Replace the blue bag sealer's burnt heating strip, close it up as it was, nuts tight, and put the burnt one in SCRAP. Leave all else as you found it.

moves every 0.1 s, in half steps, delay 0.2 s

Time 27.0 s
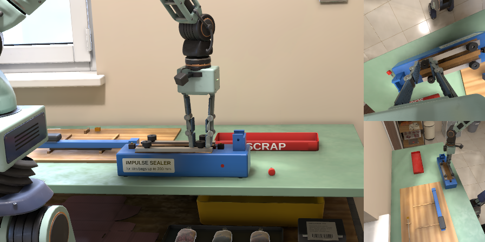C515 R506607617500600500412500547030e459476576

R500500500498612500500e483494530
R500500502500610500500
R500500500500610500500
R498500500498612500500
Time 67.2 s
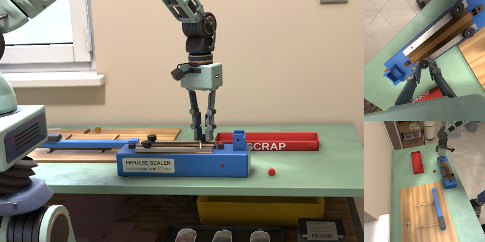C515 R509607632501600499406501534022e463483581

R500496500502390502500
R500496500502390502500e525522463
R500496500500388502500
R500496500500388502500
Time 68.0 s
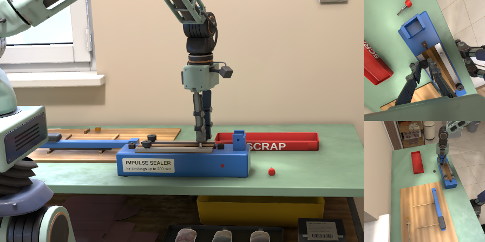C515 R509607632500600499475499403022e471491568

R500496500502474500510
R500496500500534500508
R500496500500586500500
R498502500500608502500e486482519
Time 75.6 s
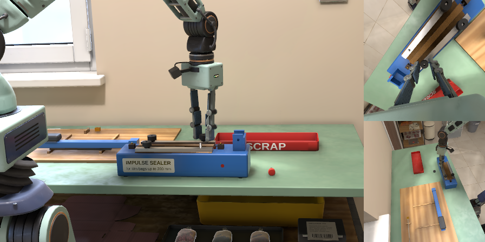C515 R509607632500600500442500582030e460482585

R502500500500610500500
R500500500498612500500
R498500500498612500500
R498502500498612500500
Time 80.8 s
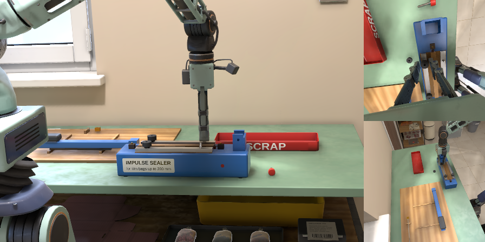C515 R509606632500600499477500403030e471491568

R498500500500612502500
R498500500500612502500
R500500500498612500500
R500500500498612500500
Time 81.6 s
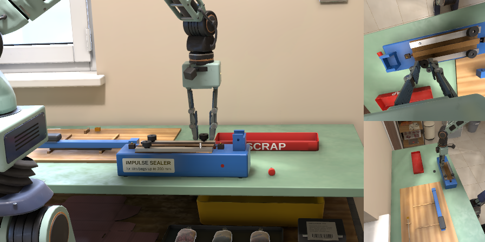C515 R509607632500600500405500532030e463483580

R500500500500612500500
R500500498498612500500
R500500500498612500500
R500500502498612500500e482496526
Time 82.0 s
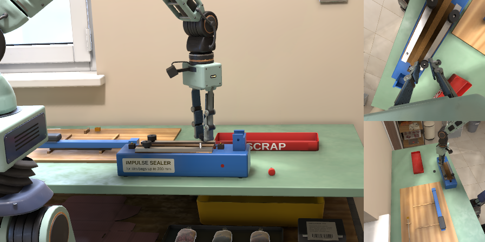C515 R509607632500600500461500592030e458481587

R500500500500610500500
R500502500500612500500
R498500500498610500500
R498500500498610500500
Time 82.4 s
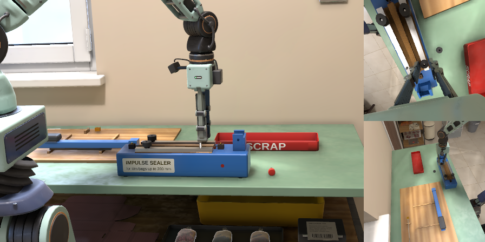C515 R509606632500600500542500591030e454480593

R500502500498610500500
R500502500498610500500
R500500500498612500500e482504526
R500500500500612500500
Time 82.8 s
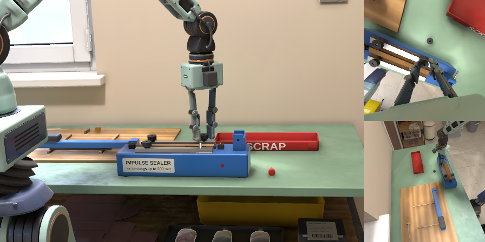C515 R509607632500600500595500530030e449481600

R502500498500612500500
R500500500498604500500
R500500502498572500500
R500500500500532500486
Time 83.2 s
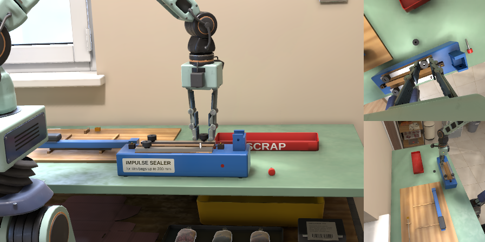C515 R509606632500600500587500450030e445482606

R500500498500512500500
R500498500500506500500
hold
hold
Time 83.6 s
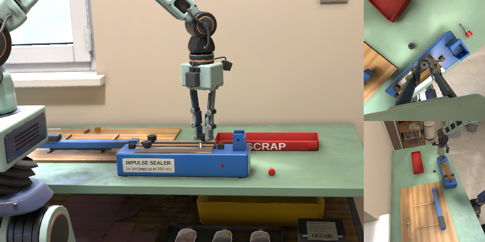C515 R509606632500600500578500437023e444483607

R500498500500500500491
hold
R500498500500474500500
R500498500500432500500
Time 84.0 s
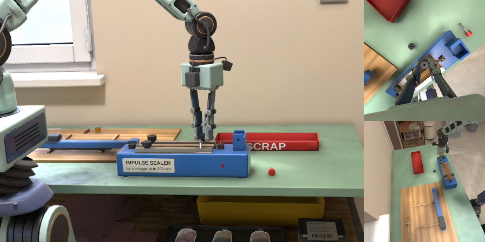C515 R509606632500600500577500437022e444483607

R500498500502402500500
R500498500502394500500
R500498500502390500500e523490466
R500498500502390500500
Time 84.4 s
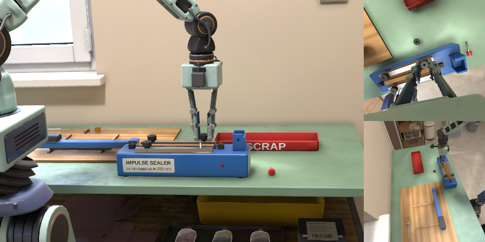C515 R509607632500600499600500494022e447482603

R500498500502392500500
R500498500502390500500
R500498500502388502500
R500498500504390502500e524498459
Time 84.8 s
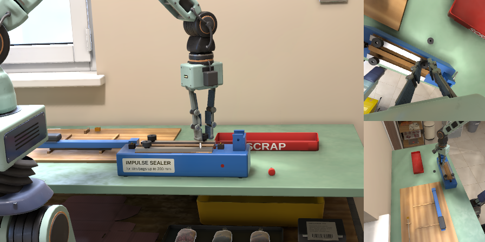C515 R509607632500600499572501569022e452480597

R500498500504390502500
R500498500502392500500
R500498500502394500500
R500496500502392502500e524504461
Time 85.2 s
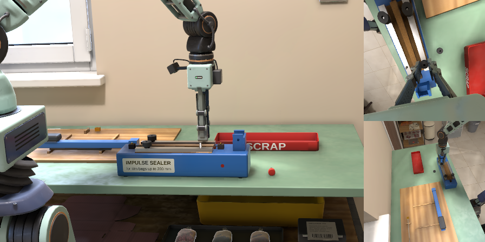C515 R509607632500600499499501600022e456481590

R500496500502390502500
R500496500502390502500
R500496500502390502500
R500496500502392502500
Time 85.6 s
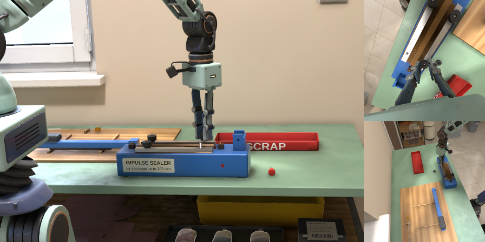C515 R509607632501600499426501568022e461482584

R500496500502392502500
R500496500502392502500e524516461
R500496500502392502500
R500496500502390502500
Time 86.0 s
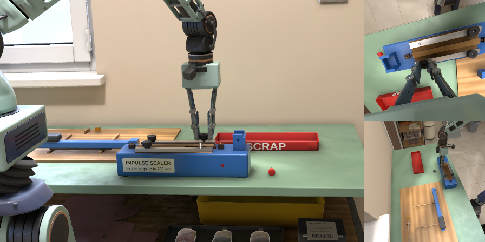C515 R509607632501600499400501493022e465484577

R500496500502392502500
R500502498500392502500
R500502500500390500500
R500500500502388500500e519522470
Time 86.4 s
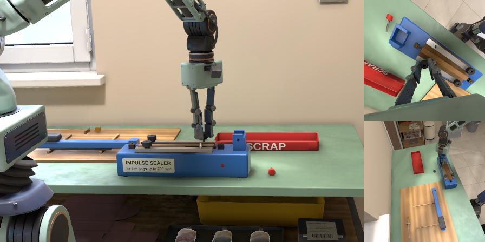C515 R509606632500600500436500423022e469488571

R500500500502410500500
R500502498502450500500
R500496500500482500500
R500490500500494500500
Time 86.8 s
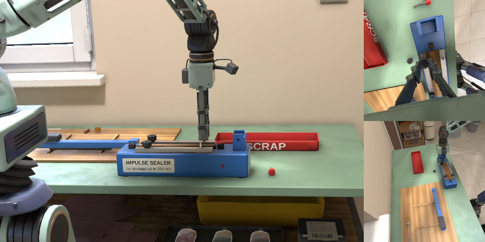C515 R509606632500600500494500400022e472491566

R500488500
hold
hold
hold
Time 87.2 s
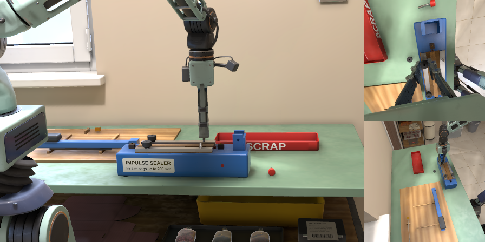C515 R509604632500600500496500400022e472491566

R498482500
R500468502500506500500
R513474513500538500500
R526492524498574500500e499510532
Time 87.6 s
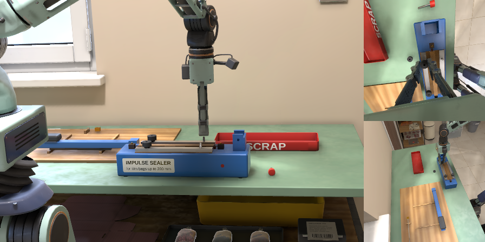C515 R509601632500600500495500400022e471489565

R531512529498588502500
R531526531500592500500
R531534527500592498500
R529536525498590498500
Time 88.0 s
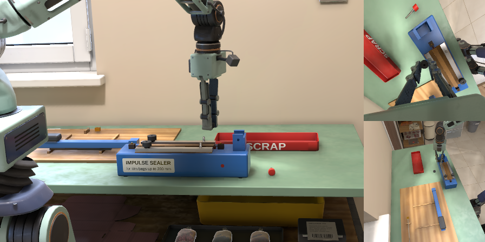C515 R515603638499600500438499421022e471493574

R526538524500590500500
R524540524500592500500
R524542522500592498500
R520544520498592498500e502540536
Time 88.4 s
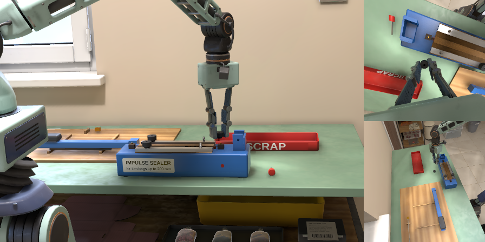C515 R521611643499600500403499478022e471500584

R515548515500592500500
R511550509500584500500
R506544503500554498500
R500536502
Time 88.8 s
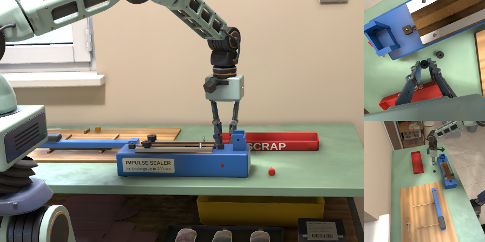C515 R525621646499600500410500543022e471508591

R500522498
R500510500
hold
hold
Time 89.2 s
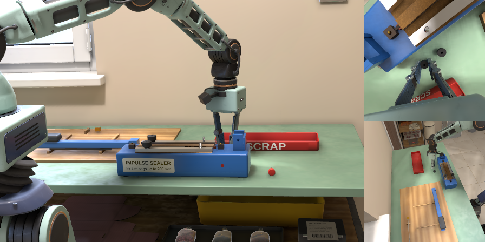C515 R525626646500600500414501551022e472511593

hold
R500500500500500500511
hold
hold
hold
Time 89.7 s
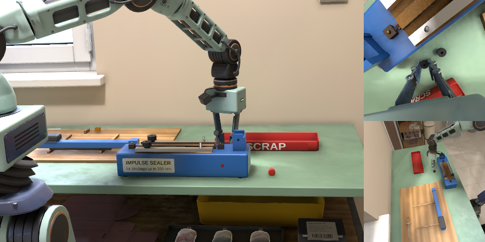C515 R525626646500600500414501551028e472511593

R500488500
R500468500
R492444499500522500500
R476430496500560502500
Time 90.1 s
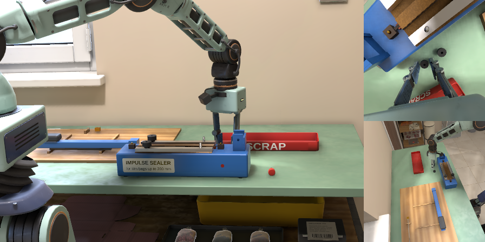C515 R525625646500600500414501551033e471509592

R457426494498586502503
R443432490498596500500
R433440488498598500500
R426448487498596502500e444422499
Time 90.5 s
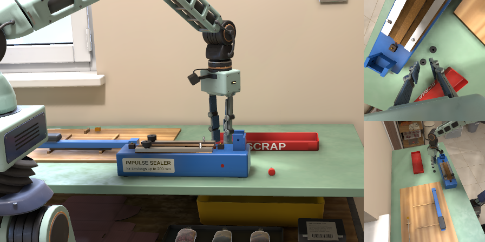C515 R518610646500600500446500584035e463492592

R420456486498598502500
R416464484498598502500
R414470486498598502500
R412476486498598502500
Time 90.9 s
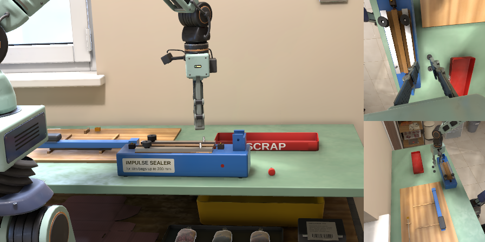C515 R502599642501600500516500599036e449475593

R412490484498598500500
R412506484498596500500
R426522487498588502500e457484516
R457534492498570502500e482502520
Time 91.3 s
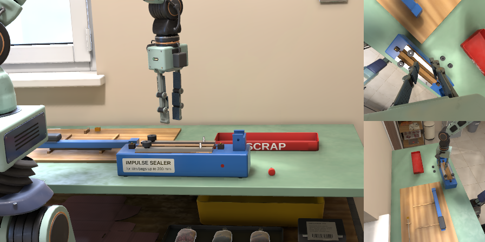C515 R483596639501600500578499563036e434465596

R482534496498546502500e496510520
R494518499498520500500e499508510
Re500502502
R500498500
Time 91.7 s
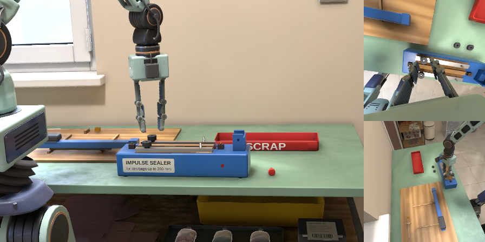C515 R474602638500600500597500523036e431466599

hold
R500502502
R500506502
R500516502500502502500
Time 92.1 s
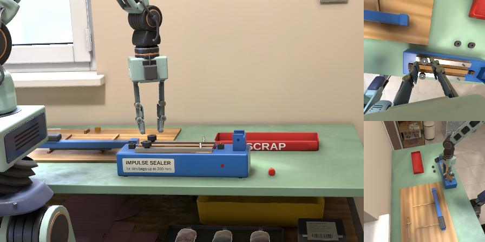C515 R474602638500600499598500522036e431466599

R500528502
R500528500
R500516498
R500504500502498498476
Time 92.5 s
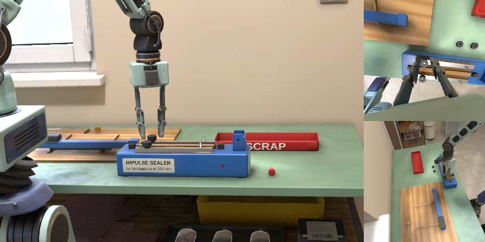C515 R475607638499600499598501521036e433469601

hold
hold
hold
hold
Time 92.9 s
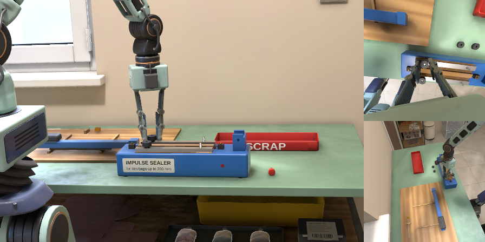C515 R475607638500600500598500522023e433469601

hold
hold
R500500500500456502500
R500500500500410500500
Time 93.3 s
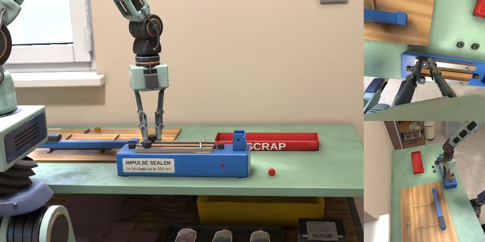C515 R475607638500600500598500522022e433469601

R500500500500394500500
R500500500500394502500
R500500500502392502500
R500500500502392502500e533504467
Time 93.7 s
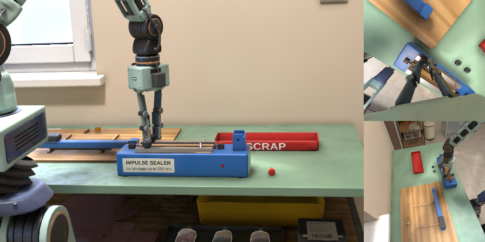C515 R475607638500600500559500581022e438469597

R500498500502392502500
R500498500502394502500
R500498500502394502500
R500498500502394502500e533508469
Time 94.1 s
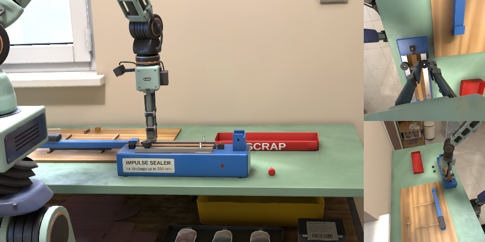C515 R475607638500600499482501598022e444470591

R500498500502394502500
R500498498502392502500
R500498498502394502500e533512465
R500498498502394502500
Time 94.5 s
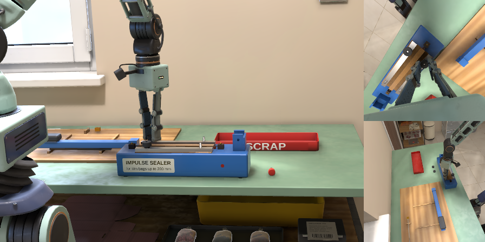C515 R475607638500600499417501556022e450472586

R500498498502392502500
R500498500502392502500
R500498500502392502500
R500498500502392502500e535524464
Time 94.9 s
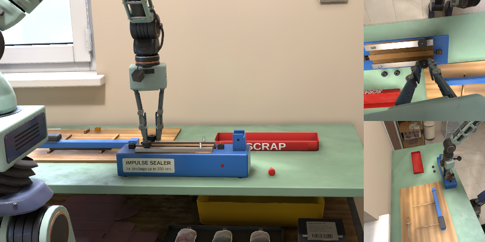C515 R474607638501600499402501480022e456475580

R500498498502394502500
R502498498502392502500
R502498500500394502500
R502498500500392500500e527528471
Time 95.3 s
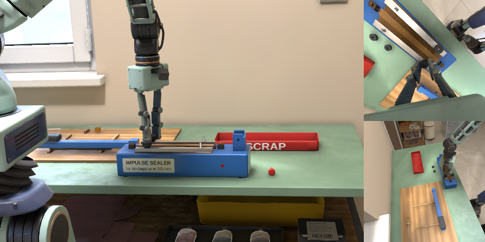C515 R474607638500600500447500415022e463480573

R502498500502392500500
R502498500502398500500
R502496500502434500500
R502498500502474500510
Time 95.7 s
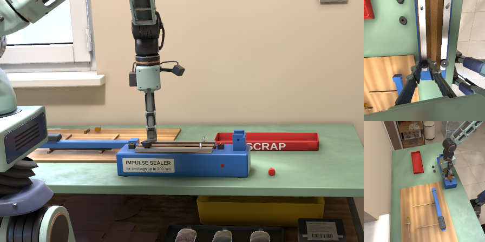C515 R474607638500600499522499403022e468485568

R502498500500534500508
R498500498500586502500e485480513
R496500500500610500500
R498500498500612500500
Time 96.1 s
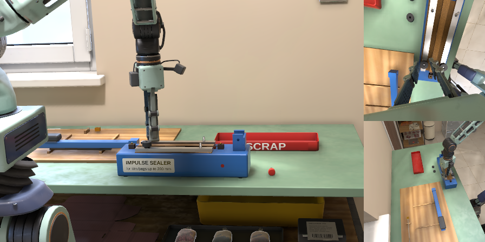C515 R475607638500600500504500400030e467484569

R500500500500612500500e474476525
R500500500498612500500
R500500502498610500500
R498500502500612500500
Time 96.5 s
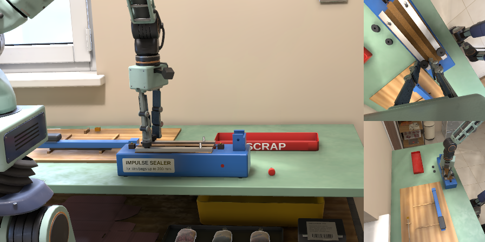C515 R475607638500600500429500430030e461478575

R500500500500612500500e474482525
R500500498498612500500
R500500500498612500500
R498500500498614500500
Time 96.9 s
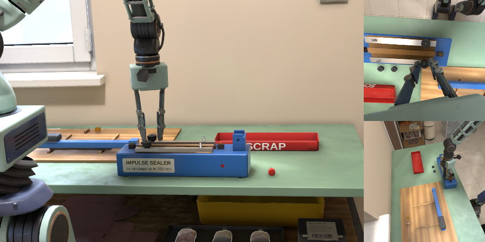C515 R475607638500600500400500505030e455474581

R500500500500614500500
R500500500500612500500e474490525
R500500500498610500500
R500502500498612500500
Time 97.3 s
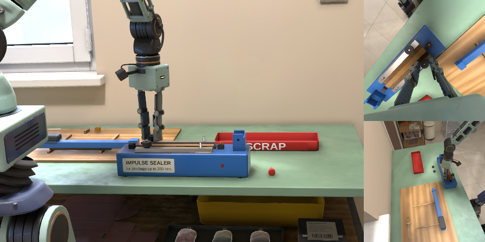C515 R475607638500600500437500578030e448471587

R500500500498612500500
R500500500500612500500
R500500500500610500500e474496523
R498500498498610500500
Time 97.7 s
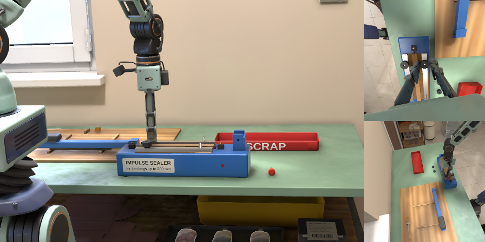C515 R475607638500600500516500599030e442469593

R500500500498610500500
R500500500498612500500
R500500500498612500500e474500527
R500500500498610500500
